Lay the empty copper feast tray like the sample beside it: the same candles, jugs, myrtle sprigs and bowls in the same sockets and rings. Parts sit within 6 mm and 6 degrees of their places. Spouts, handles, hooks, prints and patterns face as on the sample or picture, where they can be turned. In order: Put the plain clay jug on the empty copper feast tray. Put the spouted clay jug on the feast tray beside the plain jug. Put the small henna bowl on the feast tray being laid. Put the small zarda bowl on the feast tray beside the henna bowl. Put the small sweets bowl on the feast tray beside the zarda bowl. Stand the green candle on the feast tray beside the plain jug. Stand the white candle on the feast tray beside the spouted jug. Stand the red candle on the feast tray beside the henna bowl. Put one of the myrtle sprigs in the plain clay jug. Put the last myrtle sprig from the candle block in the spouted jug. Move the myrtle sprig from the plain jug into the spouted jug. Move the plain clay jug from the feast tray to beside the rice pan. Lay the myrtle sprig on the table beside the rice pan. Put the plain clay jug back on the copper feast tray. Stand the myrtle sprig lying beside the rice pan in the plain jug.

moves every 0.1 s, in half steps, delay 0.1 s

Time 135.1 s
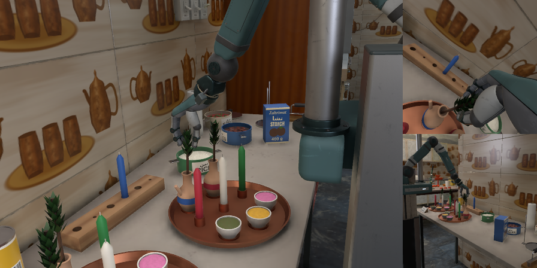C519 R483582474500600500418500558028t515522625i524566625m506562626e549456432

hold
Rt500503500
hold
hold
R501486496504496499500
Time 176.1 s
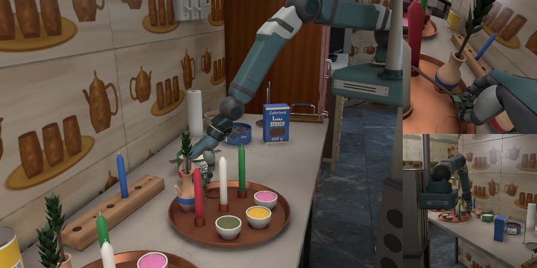C519 R490617489504599485400503494026t515526625i524566626m506566625e571496518

R511448532500506500500
R517444543496512499500
R523448552492520500500
R528458557486526501500
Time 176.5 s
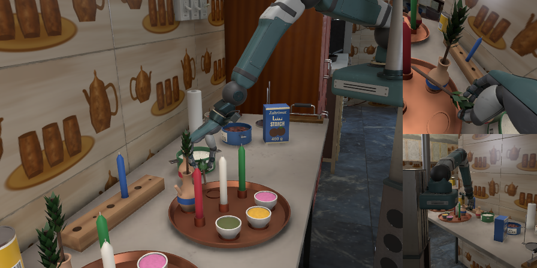C519 R494606498503598481400503503026t515526625i524566626m506566625e574484522

R533470559484530501500
R537478560482532504500
R539484561480532504500
R544492562481532506500
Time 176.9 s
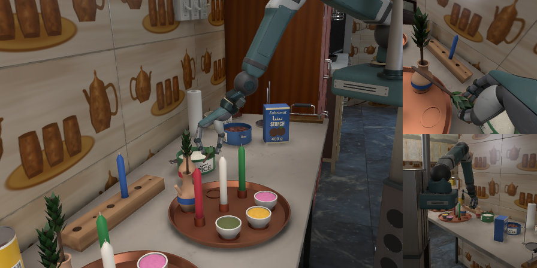C519 R501600509494595469403502525026t515526625i524566626m506566625e578475529

R546498564481532506500
R548502563481532508500
R550506565483530508500
R552514565484530510500
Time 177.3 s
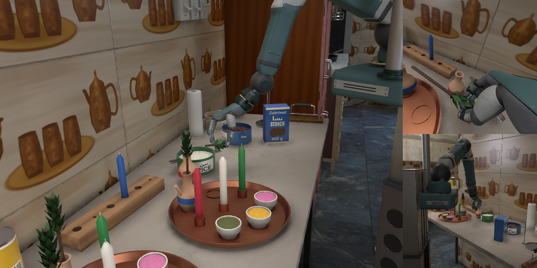C519 R509600520482590460410502544026t515526625i524566626m506566625e579473533

R552520565482530512500
R554528564482530514500
R554532564482530514500
R554544562483528516500
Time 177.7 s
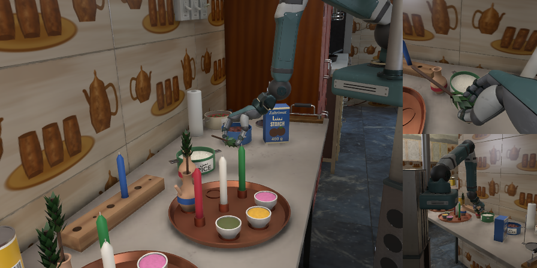C519 R521605534463581455423501564026t515526625i524566626m506566625e576477542

R551554557485528517500
R542562546487522515500
R532562534488518513500
R519552521493510508500
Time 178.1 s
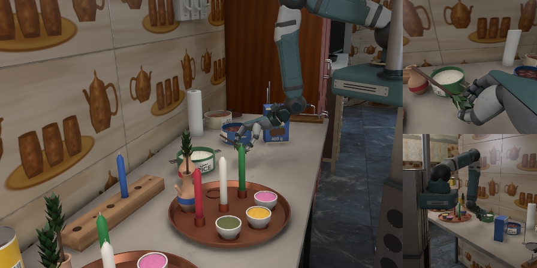C519 R528615543449573454434500575026t515526625i524566626m506566625e571489547

R508538511
R501518504
R500506502500500500500
hold
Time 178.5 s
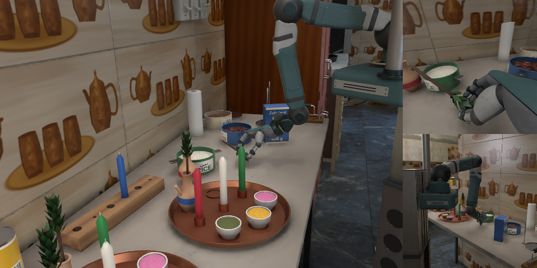C519 R530622545446571455436500577026t515526625i524566626m506566625e567499550

hold
R498506500
R497512496t500505499m500498499
R495516495500498500500
R492516493t500504499m500499499
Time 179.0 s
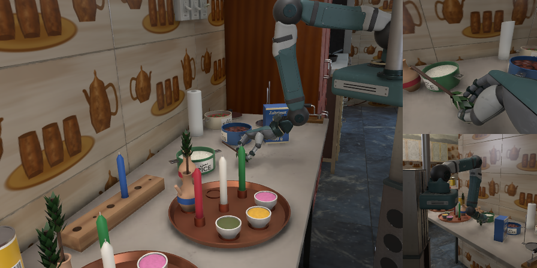C519 R529623545446571454436500577026t515525625i524566626m506566625e567501549

R492516491500498500500
R492516491500498500500m500499500
R490514492500498500500
R490510492500498500500
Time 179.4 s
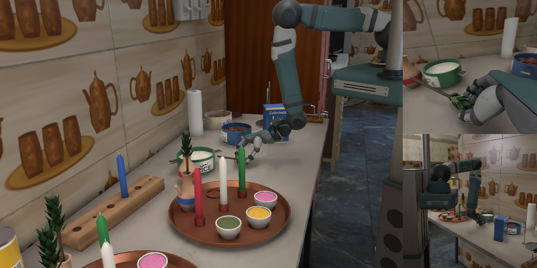C519 R528626543446571454435500576026t515525625i524566626m506566625e566504548

hold
R498502498
R500500500
hold
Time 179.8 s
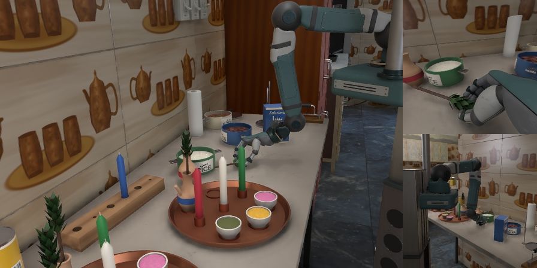C519 R527628542447571453434500575026t514525625i524566626m506566625e566505548

Rt500503500i500498500m500499500
R500500500t500501500i500499500m500499500
R500502500t500499500i500501500m500501500
Rt500497500i500503500m500503500
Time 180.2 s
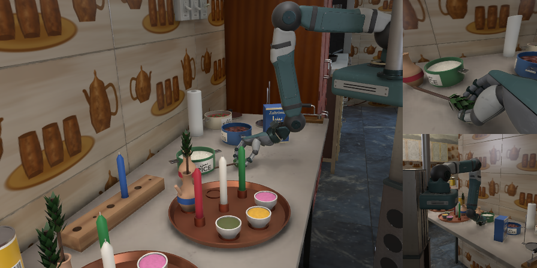C519 R527628542447571453434500575027t514525625i524566626m506566625e566505548

Rt500495500i500506500m500506500
Rt501492500i500510500m500508500
Rt501495500i500507499
Rm500504500
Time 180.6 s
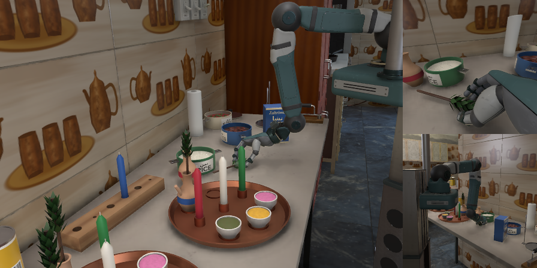C519 R527628542447571453434500575039t514519625i524574626m506573625e566505548

hold
R500498500t500501500
R500484500
R498466498
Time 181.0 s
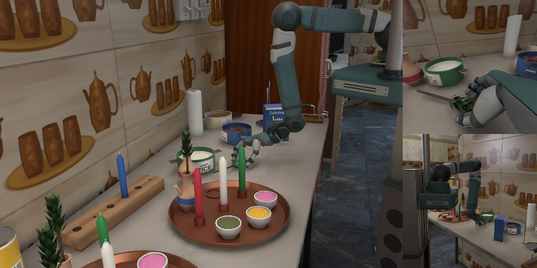C519 R527627542447571453434500575043t515518625i524576625m506575625e566504548

R493440495504496497500
R483420489507492494500
R465414479512486489500
R451424469517480482500
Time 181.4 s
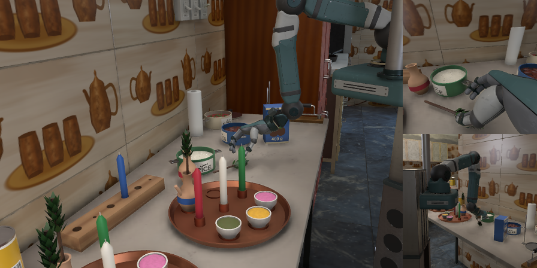C519 R524615541451573454431500573042t515518625i524576625m506575625e569493547

R442438465519476482500
R441452463521474483500
R442462465521472483500
R444466467521472485500
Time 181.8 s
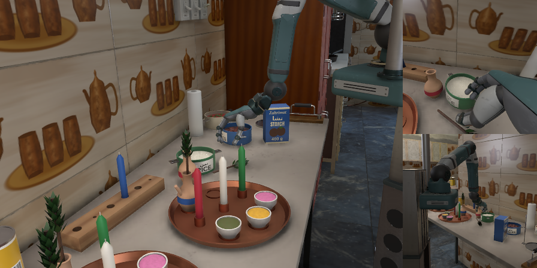C519 R512602533471586458418500557042t515518625i524576625m506575625e578474541

R446470466522472487500
R448474466520472490500
R448478468520472490500
R450480468521470492500
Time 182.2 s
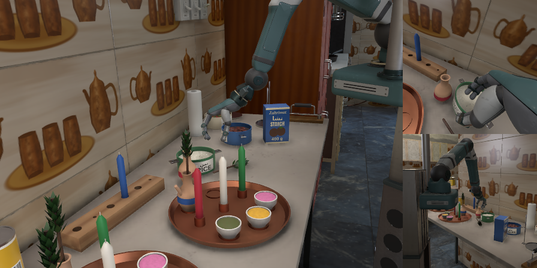C519 R502598528484593466409500542042t515518625i524576625m506575625e579472538

R453482469521470494500
R455482469521470494500
R455484471522470495500
R455486471520468498500
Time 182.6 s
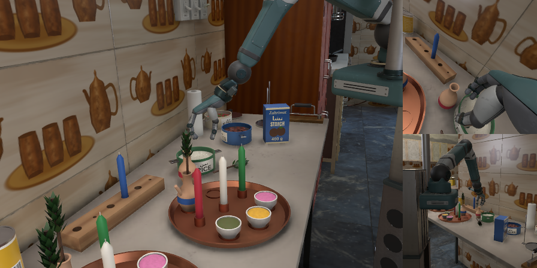C519 R492594521497598480402500518042t515518625i524576625m506575625e578474534

R457492470520468498500
R459496472520470500500
R462504473518472500500
R466512476516474501500
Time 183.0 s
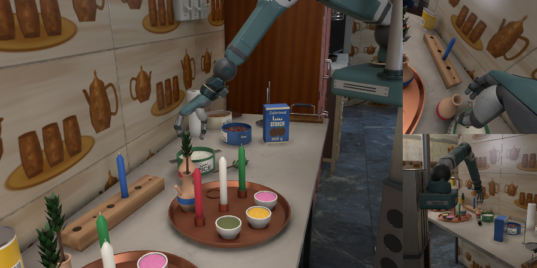C519 R483593516501600494400500496042t515518625i524576625m506575625e575480531

R476522483511482502500
R488526490505490503500
R495518497
R500508500
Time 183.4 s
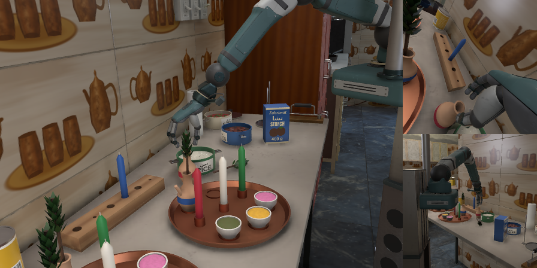C519 R480598514500600500401500487042t515518625i524576625m506575625e572485530

R500500500500500500500
hold
hold
R500508502
R500518502
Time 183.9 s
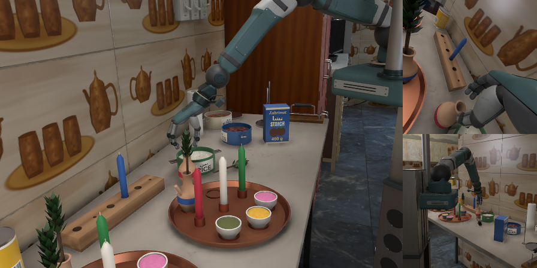C519 R480598514500600500401500487042t515518625i524576625m506575625e572486530

R500530502
R500536500t500506500i499495500m500495500
R502532500
R502526500t500506500i500495500m500495500
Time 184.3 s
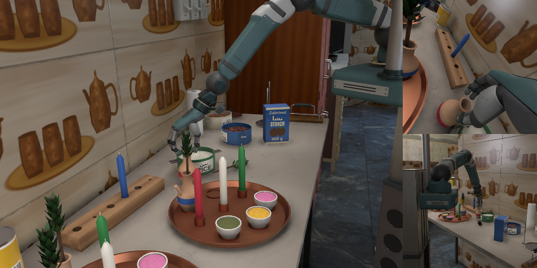C519 R479604514500600500401500487038t515521625i524574625m506573626e571489530

Rt500506500i500495500m500495500
R500504502t500505500i500495500m500495500
R500500502t500506500i500495500m500495500
Rt500505500i500495500m500495500
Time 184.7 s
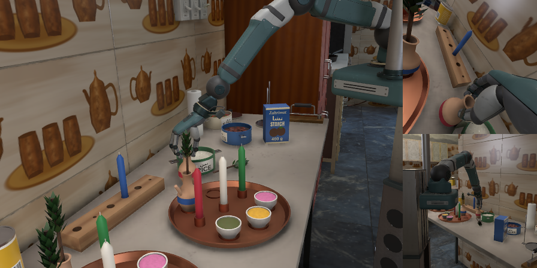C519 R480606514500600500401500487025t515528625i524567625m506567626e570492529

Rt500505500i500495500m500495500
Rt500501500i500497500m500495500
Ri500501500m500497500
Rt501507498i500497499m500498499
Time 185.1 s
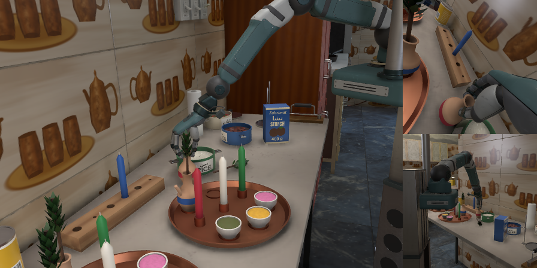C519 R480606514500600500401500487019t515529625i524564626m506562626e570492529

R500498500t501512497i499495499m500497498
R500488500
R504474497m500496498
R512456487500498500500
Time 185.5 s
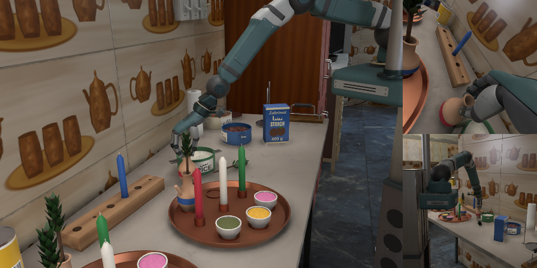C519 R480605514500600500401500487017t515532625i524564626m506563626e570491529

R525444472500496500500i499494498
R543444450500490500500t501511497m500495498
R559452432500486500500t501512496i499493498
R567468422500484500500t501513496m500494498
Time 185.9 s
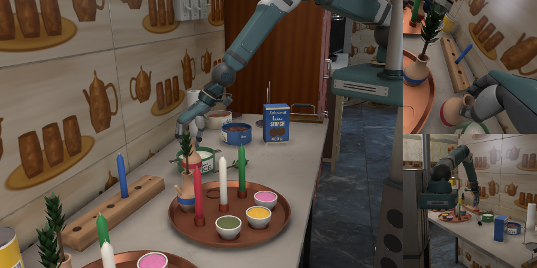C519 R488594505500600500402500481017t515532625i524564626m507562625e576479526

R567482422500484498500
R557506433500486498500
R545524450500490500500
R526534470500494500500
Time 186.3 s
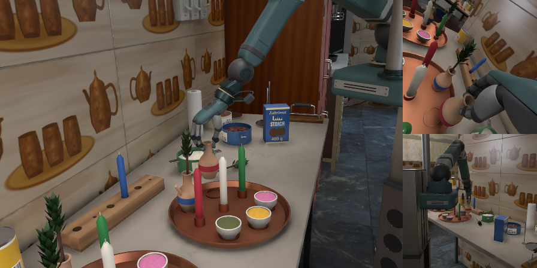C519 R499594492500600500404500471016t515532625i524564626m507562625e581474519

R510530488
R503518495
hold
hold
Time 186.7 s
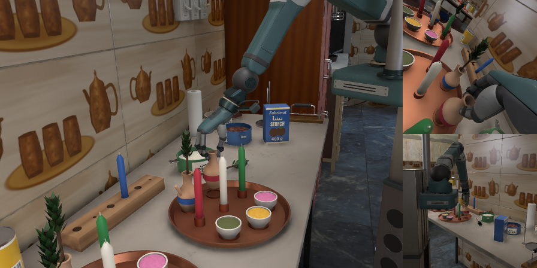C519 R501598490500600500404500470016t515532625i524564626m507562626e579476518

hold
R500514500
R498528498
R498530498
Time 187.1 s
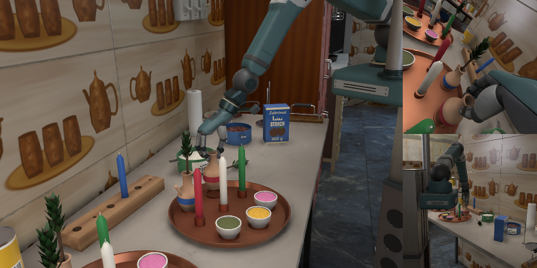C519 R501601490500600500404500470016t515532625i524564626m507562626e578479518

R498524498500500500500
R500518500
R502512500
hold
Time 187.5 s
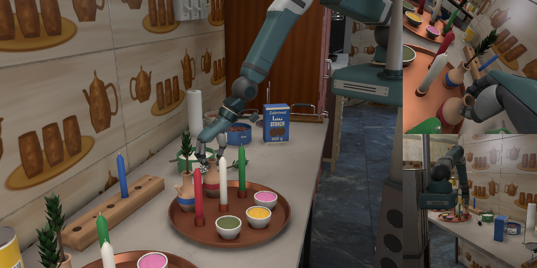C519 R500605489500600500404500470016t515532625i524564626m507562625e577482517

hold
R500500502
hold
Rt502509497i499495498m499496498
R500502500t501503499i500498499m500498499
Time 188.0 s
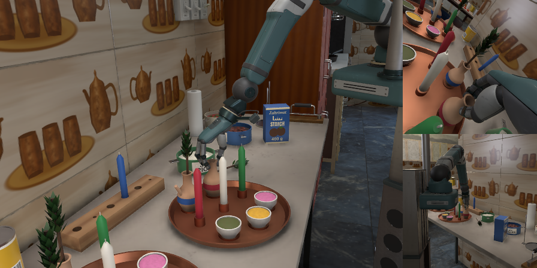C519 R500605490500600500404500470017t515532625i524564626m507562625e577482517

Rt500499500i500501500m500501500
R500502500t500497500i500504500m501504500
Rt500496500i500506500m500506500
Rt500486500i500513500m500514500
Rt500489500i500509500m500511500
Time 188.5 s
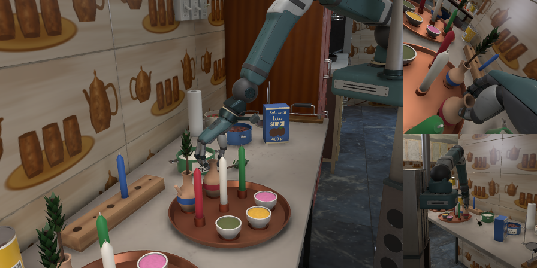C519 R500606490500600500404500470025t515528625i524569625m507567625e577482517

Ri500505500m500507500
Rt500498500
R500496500i500499500
R500484500
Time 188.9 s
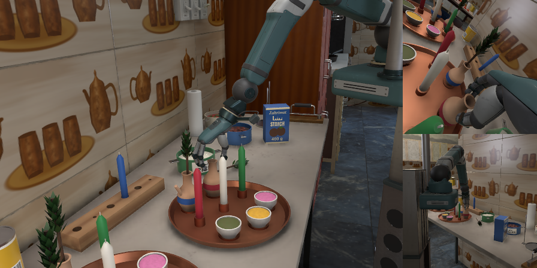C519 R500606490500600500404500470043t515518625i524576625m507576625e577482517

R502468502t500499500i500501500m500501500
R506454507498506498500i500501500
R508450517493512497500
R512462530487522497500
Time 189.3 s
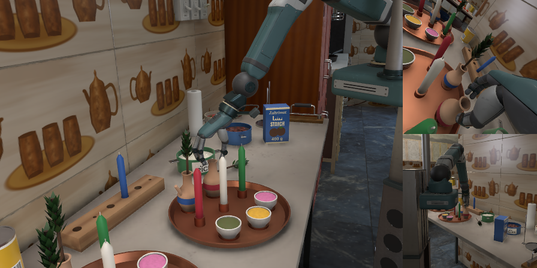C519 R501599490501600499404500473044t515518625i524576625m507576625e580476519

R517478541483528497500
R520490547483532497500
R522496546481532498500
R522502548481534498500
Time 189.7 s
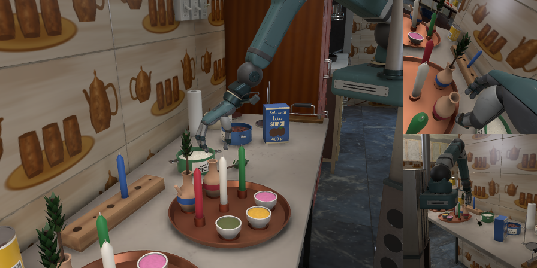C519 R504594498501599487400500493044t515517625i524576625m507577625e582470523

R522504548482532500500
R523506550482532502500
R525508550480532502500
R525510552480532504500
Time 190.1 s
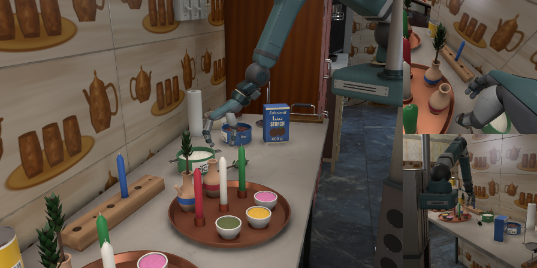C519 R509595507496596474401500516044t515517625i524576625m507577625e583468528

R525512552481532506500
R526512554481532506500
R528514553479532508500
R528516553480530510500
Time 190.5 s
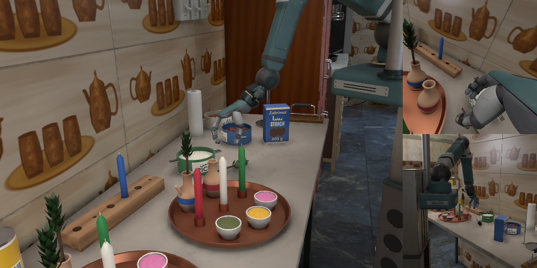C519 R513597516486592463407500536044t515517625i524576625m507577625e582469532

R528518555480530510500
R530522557480530510500
R530526557480530512500
R530532557481528514500
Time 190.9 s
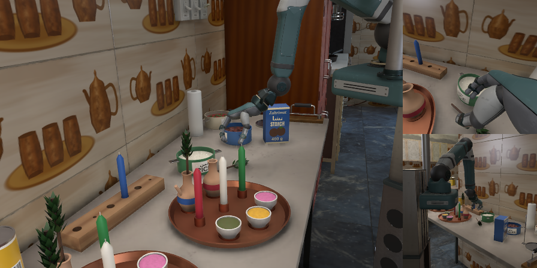C519 R519601528468583454418500558044t515517625i524576625m507577625e578474539

R531540559483528516500
R530556557483526516500
R527568550485522515500
R517562531492514510500
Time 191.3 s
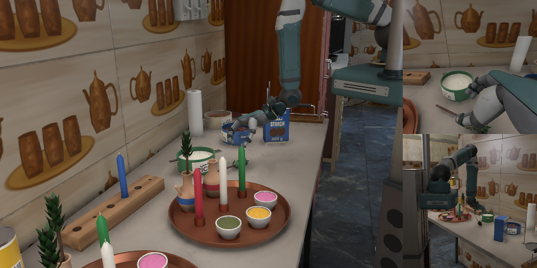C519 R525610539450572452431500573044t515517625i524576625m507577625e570489546

R507546515497506505500
R503524505
hold
R500500502
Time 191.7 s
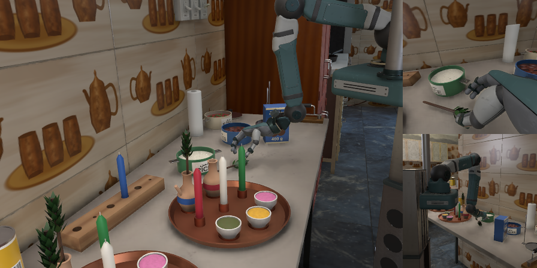C519 R526618542445569453434500576044t515517625i524576625m507577625e568496547

hold
R500502500
R500510500
R500522500
R498532500
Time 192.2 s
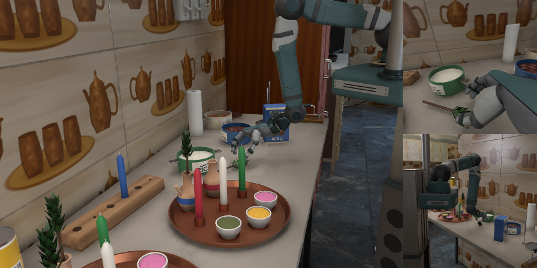C519 R526619542446569453434500576044t515517625i524576625m507577625e568497547

R498538500
R500534502
R502528502
R502516502
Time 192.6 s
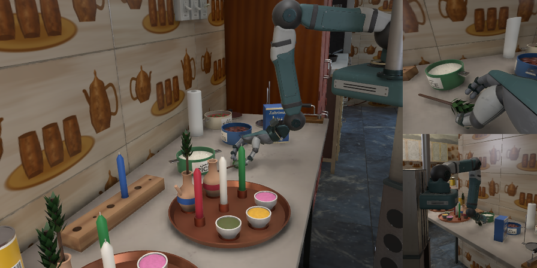C519 R526627542446569453434500576044t515517625i524576625m507577625e566506548

hold
hold
Rt500506500i500495500m500495500
R500500500
Ri500495500m500495500
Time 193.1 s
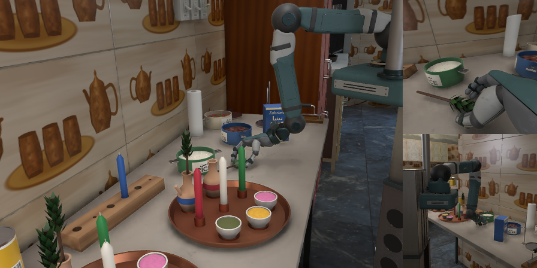C519 R526628542446569453434500576040t515520625i524574625m507575625e566506548

Rt500505500i500495500m500495500
Rt500505500i500495500m500495500
Rt500505500i500495500m500495500
Rt500505500i500495500m500495500
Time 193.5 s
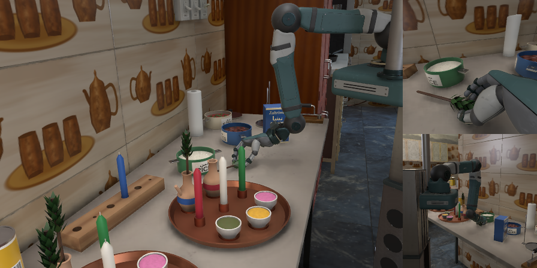C519 R526628542446569453434500576028t515525625i524568626m507569625e566506548

Rt500500499i500499500m499498500
Rt501505498i499498499m499499499
hold
Rt501506499i500497499m500498499
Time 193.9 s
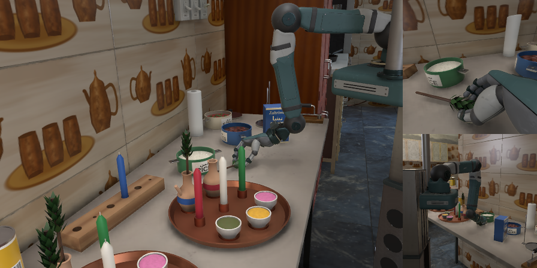C519 R526628542446569453434500576027t515526624i524567625m506567625e566506548

hold
hold
hold
R500484500
